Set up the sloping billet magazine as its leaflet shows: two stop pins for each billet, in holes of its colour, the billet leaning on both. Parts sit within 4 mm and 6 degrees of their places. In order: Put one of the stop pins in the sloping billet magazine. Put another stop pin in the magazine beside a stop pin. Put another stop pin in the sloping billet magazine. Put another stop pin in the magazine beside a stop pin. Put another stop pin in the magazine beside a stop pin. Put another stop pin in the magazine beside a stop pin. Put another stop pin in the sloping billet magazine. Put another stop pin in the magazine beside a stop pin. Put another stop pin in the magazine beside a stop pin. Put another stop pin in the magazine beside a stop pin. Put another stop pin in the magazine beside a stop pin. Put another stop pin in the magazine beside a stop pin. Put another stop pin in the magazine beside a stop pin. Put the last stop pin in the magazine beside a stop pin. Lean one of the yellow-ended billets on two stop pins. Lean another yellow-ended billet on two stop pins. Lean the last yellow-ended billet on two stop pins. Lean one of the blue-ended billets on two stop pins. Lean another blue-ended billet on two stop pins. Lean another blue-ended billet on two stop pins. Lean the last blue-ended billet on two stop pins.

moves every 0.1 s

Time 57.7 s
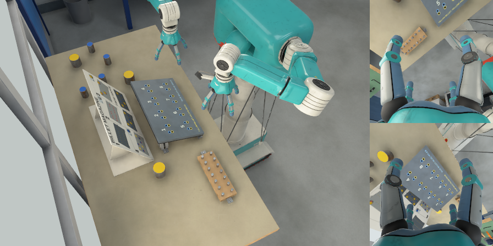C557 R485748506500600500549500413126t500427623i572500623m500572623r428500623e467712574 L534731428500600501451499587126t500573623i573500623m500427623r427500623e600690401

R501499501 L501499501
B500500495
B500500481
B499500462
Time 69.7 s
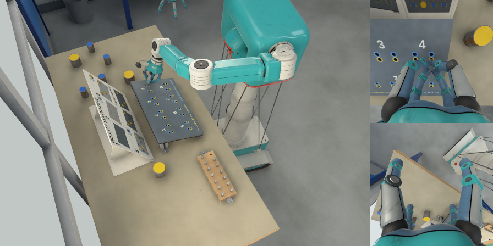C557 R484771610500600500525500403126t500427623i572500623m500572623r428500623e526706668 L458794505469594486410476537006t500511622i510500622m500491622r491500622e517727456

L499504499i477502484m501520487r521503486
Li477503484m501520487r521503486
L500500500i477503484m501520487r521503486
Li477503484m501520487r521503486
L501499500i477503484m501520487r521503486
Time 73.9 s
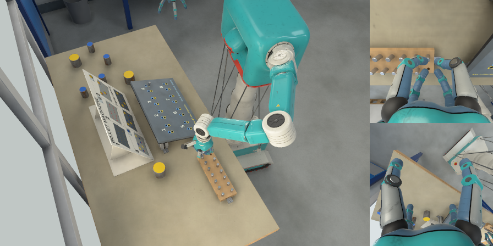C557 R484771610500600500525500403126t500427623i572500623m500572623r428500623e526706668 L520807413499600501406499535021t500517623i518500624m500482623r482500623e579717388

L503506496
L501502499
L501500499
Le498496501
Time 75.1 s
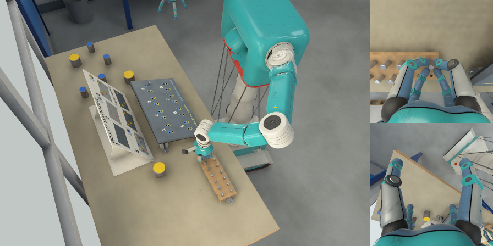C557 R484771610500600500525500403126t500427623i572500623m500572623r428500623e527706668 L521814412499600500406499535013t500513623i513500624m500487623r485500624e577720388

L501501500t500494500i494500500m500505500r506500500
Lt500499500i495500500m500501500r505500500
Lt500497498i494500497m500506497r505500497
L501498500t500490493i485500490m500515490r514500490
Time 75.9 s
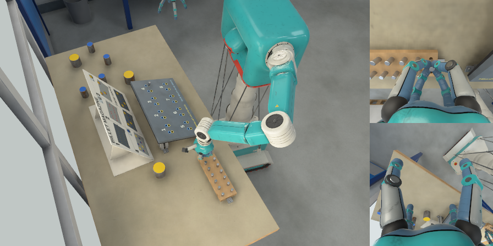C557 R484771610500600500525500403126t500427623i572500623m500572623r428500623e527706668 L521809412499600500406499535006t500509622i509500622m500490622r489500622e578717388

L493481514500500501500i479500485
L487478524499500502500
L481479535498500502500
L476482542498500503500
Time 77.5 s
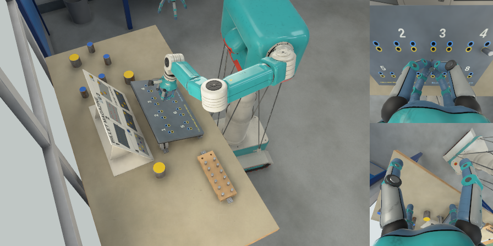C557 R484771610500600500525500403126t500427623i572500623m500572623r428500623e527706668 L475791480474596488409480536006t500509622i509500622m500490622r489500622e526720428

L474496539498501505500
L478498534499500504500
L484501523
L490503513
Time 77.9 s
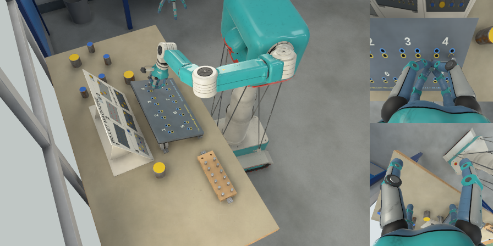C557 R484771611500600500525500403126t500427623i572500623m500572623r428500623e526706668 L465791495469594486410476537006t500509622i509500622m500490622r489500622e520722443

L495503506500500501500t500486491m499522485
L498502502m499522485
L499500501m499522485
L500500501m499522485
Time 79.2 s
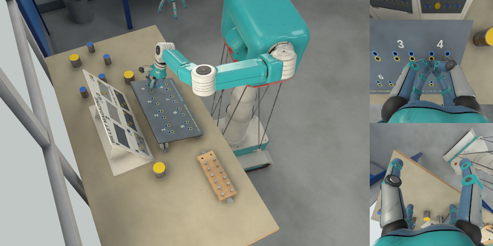C557 R484771610500600500525500403126t500427623i572500623m500572623r428500623e526706668 L463793496468594486410475537006t500509622i509500622m500490622r489500622e519724446

L499502499i479499485m498522485r523499484
L499504499t499486491i479499485m498522485r523499484
L499504499t499486491i479499485m498522485r523499484
L499504499t499486491i479499485m498522485r523499484
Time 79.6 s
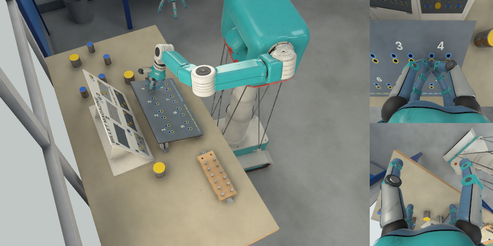C557 R484771610500600500525500403126t500427623i572500623m500572623r428500623e526706668 L462795496468594486410475537006t500509622i509500622m500490622r489500622e519725446

Lt499486491i479499485m498522485r523499484
L500500500t499486491i479499485m498522485r523499484
Lt499486491i479499485m498522485r523499484
L501499500t499486491i479499485m498522485r523499484
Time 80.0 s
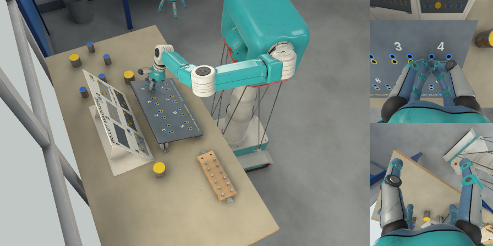C557 R484771610500600500525500403126t500427623i572500623m500572623r428500623e526706668 L462796496468594486410475537006t500509622i509500622m500490622r489500622e519725446

Lt499486491i479499485m498522485r523499484
L500501499t499486491i479499485m498522485r523499484
L499503499t499486491i479499485m497522485r523499484
L499503500t499486491i479499485m497522485r523499484
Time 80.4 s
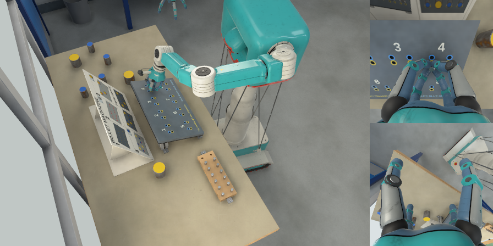C557 R484771610500600500525500403126t500427623i572500623m500572623r428500623e526706668 L461797495469594486410475537006t500509622i509500622m500490622r489500622e519726446

L500501500t499489494i484499490m498517489r518499489
Lt500496498i494500497m499506497r507500497
Lt500501500i501500500m500499500r499500500
Lt500502500i502500500m500498500r498500500
Lt500503500i503500500m500497500r497500500
Lt500504500i504500500m500496500r496500500
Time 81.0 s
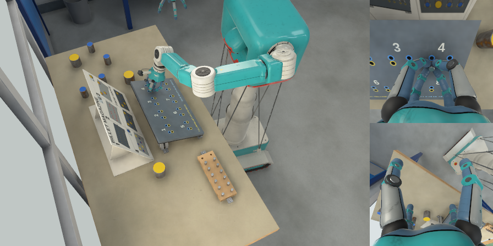C557 R484771610500600500525500403126t500427623i572500623m500572623r428500623e526706668 L461797495468594486410475537012t500513623i512500623m500487623r486500623e519726447

Lt500505500i506500500m500495500r495500500
Lr497500500
L502494501
L504487502
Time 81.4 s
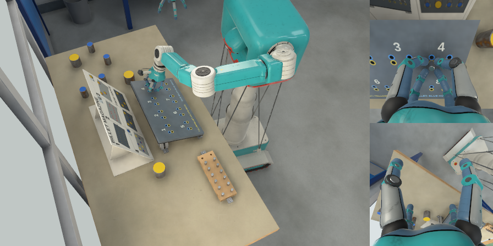C557 R484771610500600500525500403126t500427623i572500623m500572623r428500623e526706668 L462796495468594486410475537021t500517623i517500623m500483623r483500623e519726446

L508485499
L511489493
L516495483500500499500t500501500
L523499472501500498500
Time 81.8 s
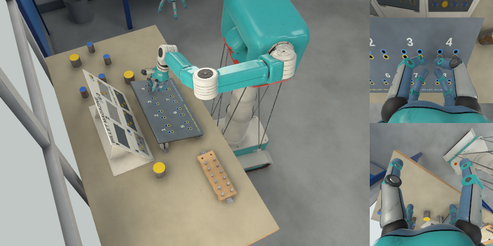C557 R484771611500600500525500403126t500427623i572500623m500572623r428500623e526706668 L467792490469594486410476537022t500517623i517500623m500483623r483500623e521723441

L530504463502500497500
L533507458502500496500
L534507457502500495500
L534507458502500495500
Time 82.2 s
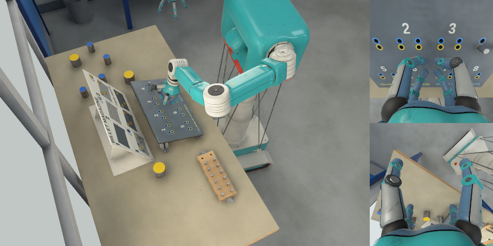C557 R484771610500600500525500403126t500427623i572500623m500572623r428500623e526706668 L482796472475596490409480536022t500518623i517500623m500482623r483500623e530722421

Re500500500 L535507457502500495500e530496461
L535506457502500495500e532493463
L535506457502500494500
L535506458502500494500
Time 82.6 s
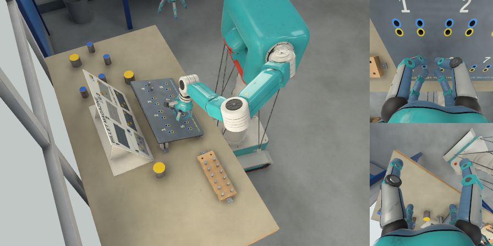C557 R484771610500600500525500403126t500427623i572500623m500572623r428500623e526706668 L498799454482598493408486536022t500518623i517500623m500482623r483500623e545720405

L535505457502500494500
L535504457503500494500
L535504457503500494500
L535504457502500494500
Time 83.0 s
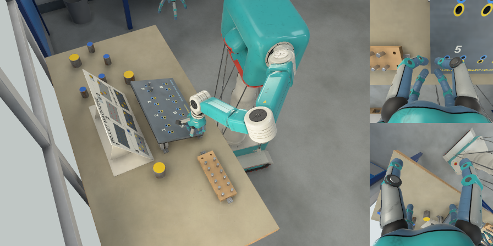C557 R484771610500600500525500403126t500427623i572500623m500572623r428500623e527706668 L514801435491600497407493535022t500518623i517500623m500482623r483500623e564718393

L535504456502500495500e542488486
L534504457502500495500
L532505460502500495500
L530508462501500496500
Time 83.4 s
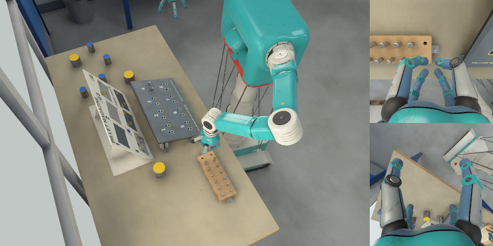C557 R484771610500600500525500403126t500427623i572500623m500572623r428500623e526706668 L528804417498600500406498535022t500518623i517500623m500482623r483500623e582713388

L523509470
L514509481500500499500
L507507491
L504504496
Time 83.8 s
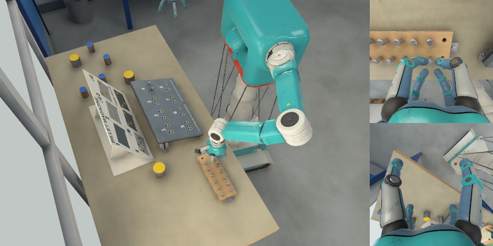C557 R484771610500600500525500403126t500427623i572500623m500572623r428500623e526706668 L534808410499600500406499535022t500518623i517500623m500482623r483500623e589713387

L502502498
hold
hold
L500499500
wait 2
L501500500
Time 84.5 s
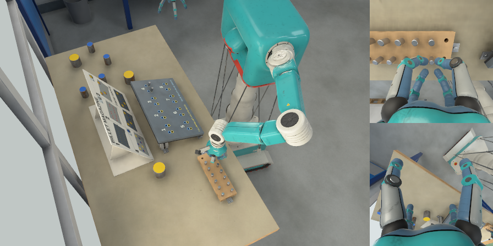C557 R484771610500600500525500403126t500427623i572500623m500572623r428500623e526706668 L534809409499600500406499535022t500518623i517500623m500482623r483500623e589713387

L501505500501500499500
L500510500t500497500i496500500m500503500r504500500
L500511500t500496500m500504500
L501509500i495500500r504500500
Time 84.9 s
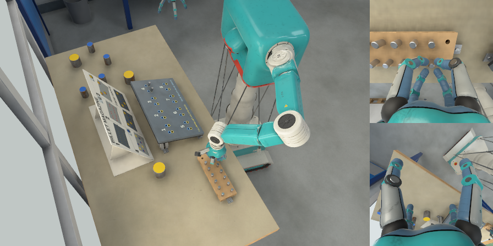C557 R484771610500600500525500403126t500427623i572500623m500572623r428500623e526706668 L534813409500600501406500535018t500516623i515500623m500484623r485500623e588715387

L501505501t500496500i495500500m500504500r505500500
Lt500496500i495500500m500504500r505500500
Lt500496500i495500500m500504500r505500500
Lt500496501i499500500m500505501r500500499
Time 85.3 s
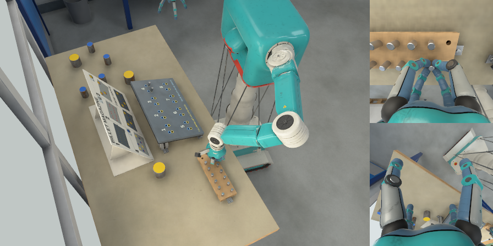C557 R484771610500600500525500403126t500427623i572500623m500572623r428500623e526706668 L534814409500600501406500535010t500512623i511500624m500488623r488500624e587716387

L500497500t500497499i494500497m500505498r506500497
L500491500t500491494i485500490m500514491r516500491
L500484500t500486490i477500484m500522484r523500485
L500482502t500485490i476500484m500523484r524500484
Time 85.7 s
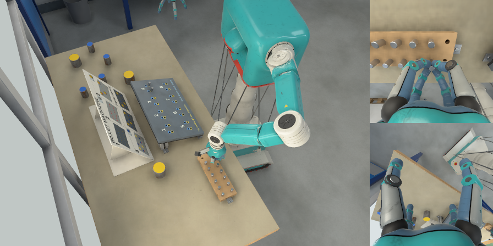C557 R484771610500600500525500403126t500427623i572500623m500572623r428500623e526706668 L534811409500600501406500535007t500510622i509500622m500490623r490500623e589714387

L498484507i477500485m500522485
L493486518499500501500
L487486530499500502500
L482487540499500503500e474501504
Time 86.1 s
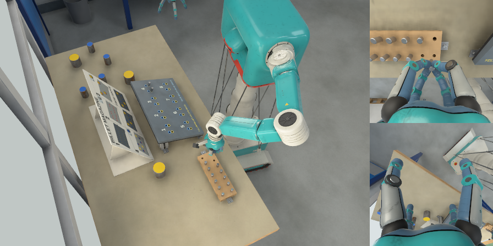C557 R484771610500600500525500403126t500427623i572500623m500572623r428500623e526706668 L531805417499600500406499535006t500510622i509500622m500490622r490500623e586713387

L478490546498500503500
L476493549498500504500
L476494549498500505500
L477495548498500505500
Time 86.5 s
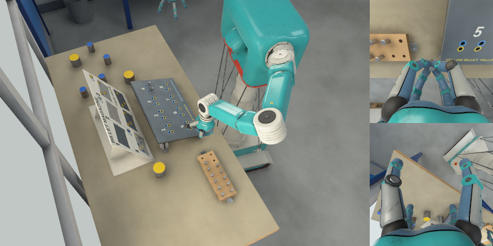C557 R484771610500600500525500403126t500427623i572500623m500572623r428500623e527706668 L520802437493600497407494535006t500510622i509500622m500490622r490500623e569717391

L476495549498500505500e453509521
L475495549498500505500e452508527
L475496548498500505500e455511531
L476497548498500506500e458510533
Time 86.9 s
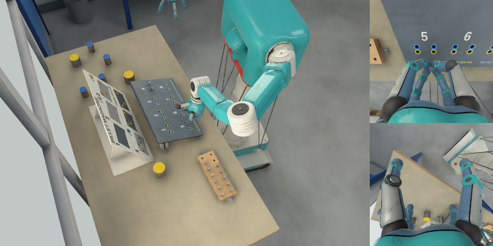C557 R484771610500600500525500403126t500427623i572500623m500572623r428500623e526706668 L509800459486599494407489536006t500510622i509500622m500490622r490500623e548721402

L476495548498500506500
L476496548498500505500
L475496548498500505500
L475496548498500506500
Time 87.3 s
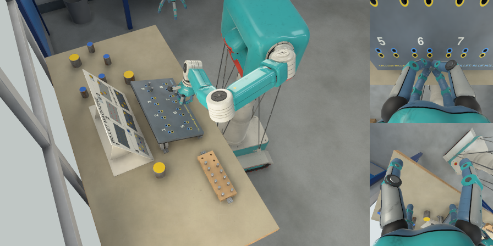C557 R484771610500600500525500403126t500427623i572500623m500572623r428500623e526706668 L497799480478597490408483536006t500510622i509500622m500490622r490500623e531725420

L476495548498500505500
L476495548498500505500
L476496547498500505500
L478498543499500504500e486502546
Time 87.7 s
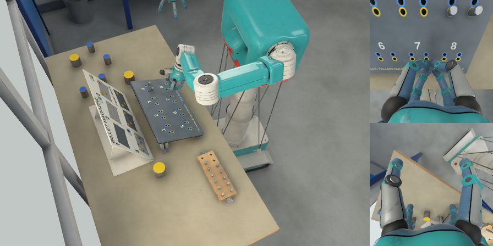C557 R484771611500600500525500403126t500427623i572500623m500572623r428500623e526706668 L485798500471595487410478537006t500510622i509500622m500490622r490500623e521727440

L481499537499501503500i478500486m499522485e490501541
L486501526
L491503515500500501500
L495503508
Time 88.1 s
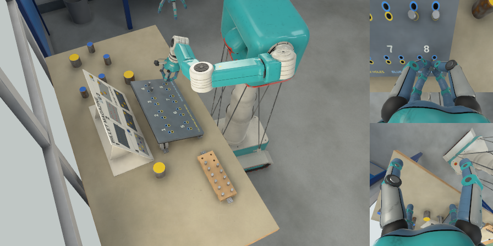C557 R484771611500600500525500403126t500427623i572500623m500572623r428500623e526706668 L478799512469594486410476537006t500510622i509500623m500490622r490500623e518728454

L498502503
L500501501m499522485
L500500500m499522485
Lm499522485
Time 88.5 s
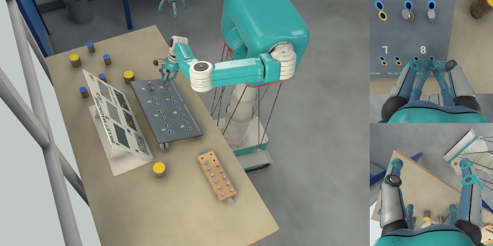C557 R484771610500600500525500403126t500427623i572500623m500572623r428500623e527706668 L477800513469594486410476537006t500510622i509500623m500490622r490500623e518729455

Lm499522485
Lm499522485
Lm499522485
Lm499522485
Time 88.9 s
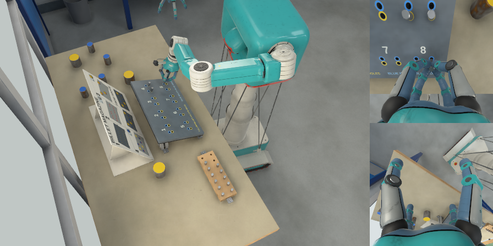C557 R484771610500600500525500403126t500427623i572500623m500572623r428500623e527706668 L477800513469594486410476537006t500510622i509500623m500490622r490500623e518729455

Lm498522484
Li479500486m498522484
L500499500m498522484
L500500500m498522484
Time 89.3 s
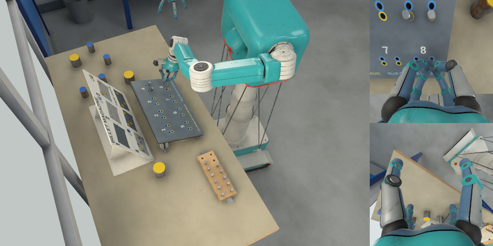C557 R484771610500600500525500403126t500427623i572500623m500572623r428500623e527706668 L477800513469594486410476537006t500510622i509500623m500490622r490500623e518729455

L500503500m498522484
L499504500m498522484
L499505499m498522484
L499505499m498522484
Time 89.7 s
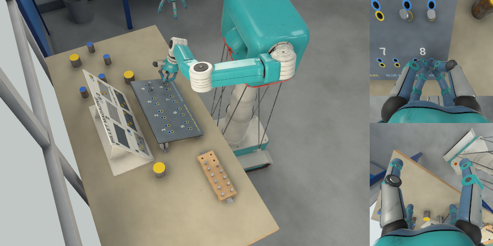C557 R484771610500600500525500403126t500427623i572500623m500572623r428500623e527706668 L477802513469594486410476537006t500510622i509500623m500490622r490500623e518730455

Lm498522485
Lt499485490m498522484
Lm498522484
Lm498522484
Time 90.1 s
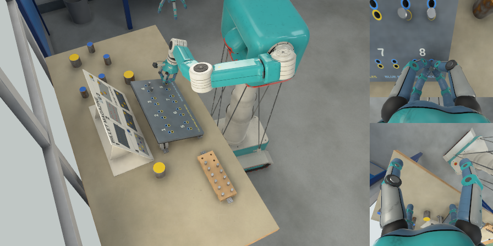C557 R484771610500600500525500403126t500427623i572500623m500572623r428500623e526706668 L476803513469594486410476537006t500510622i509500623m500490622r490500623e518731456

Lm498522484
L500501500m498522484
L499503500m498522484
L499503499m498522484
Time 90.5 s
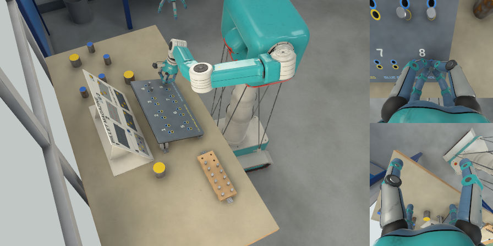C557 R484771610500600500525500403126t500427623i572500623m500572623r428500623e526706668 L476804513469594486410476537006t500509622i509500623m500490622r490500623e518732456

L500502500t500489493i484500490m498517489r518500489
L501500500t500496498i494500497m499506497r507500497
L501499500t500501500i501500500m500499500r499500500
Lt500502500i502500500m500498500r498500500
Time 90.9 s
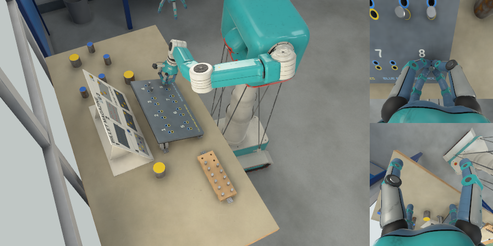C557 R484771610500600500525500403126t500427623i572500623m500572623r428500623e526706668 L476805513468594486410475537009t500511622i510500623m500489623r489500623e518732456

Lt500503500i503500500m500497500r497500500
Lt500504500i504500500m500496500r496500500
Lt500505500i506500500m500496500r495500500
Lm500496500
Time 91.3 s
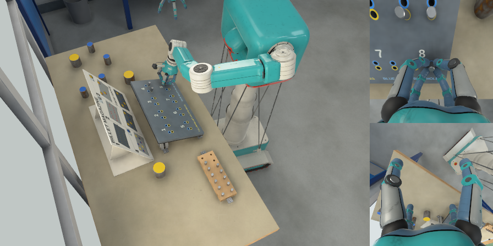C557 R484771610500600500525500403126t500427623i572500623m500572623r428500623e526706668 L476805512469594486410476537017t500515622i515500623m500485623r485500623e518732456

L502494501
L504488502
L506485499t500501501
L508487494
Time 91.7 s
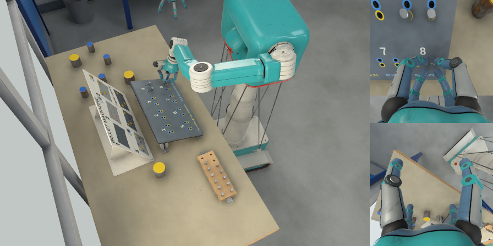C557 R484771611500600500525500403126t500427623i572500623m500572623r428500623e526706668 L477801513469594486411476537021t500517623i518500623m500483623r482500623e518730455

L511491482
L515494469501500498500
L518497459502500497500
L520500454502500497500
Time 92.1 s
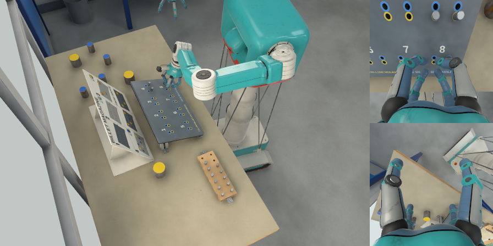C557 R484771610500600500525500403126t500427623i572500623m500572623r428500623e526706668 L484799501471595488410477537022t500518623i518500623m500482623r482500623e521727441

L521501451501500497500
L521501451502500496500
L522501451502500495500e526494455
L522501451502500495500e529492458
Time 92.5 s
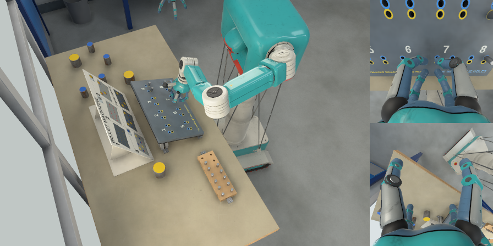C557 R484771610500600500525500403126t500427623i572500623m500572623r428500623e526706668 L493800479476597491409481536022t500518623i518500623m500482623r482500623e531725420

L521501451502500495500e533493459
L522501451502500495500e536491461
L522501451502500495500
L521501451502500495500
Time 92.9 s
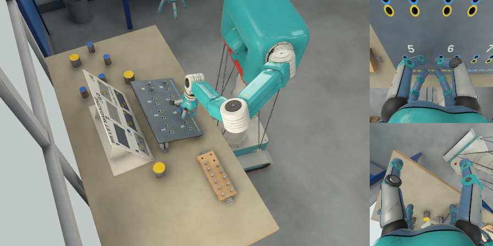C557 R484771610500600500525500403126t500427623i572500623m500572623r428500623e527706668 L503801458483598494408486536022t500518623i518500623m500482623r482500623e547721403

L521500451502500494500
L521501451502500494500
L521502451502500495500
L521502450502500495500e539488484
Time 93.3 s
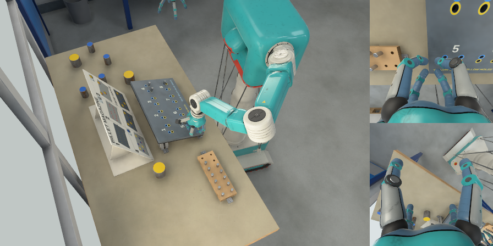C557 R484771610500600500525500403126t500427623i572500623m500572623r428500623e527706668 L512802436491600498407492535022t500518623i518500623m500482623r482500623e566718392

L520502450502500495500
L518503451501500495500
L517506454501500496500
L515508459501500497500
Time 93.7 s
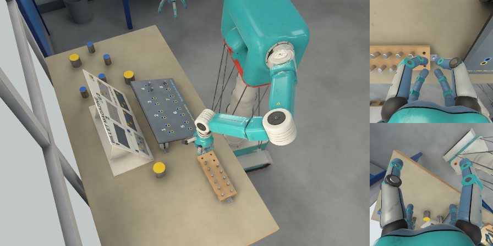C557 R484771610500600500525500403126t500427623i572500623m500572623r428500623e526706668 L521804415497600500406497535022t500518623i518500623m500482623r482500623e580714388

L511509469501500498500
L506509481500500498500
L502506491
L501504497
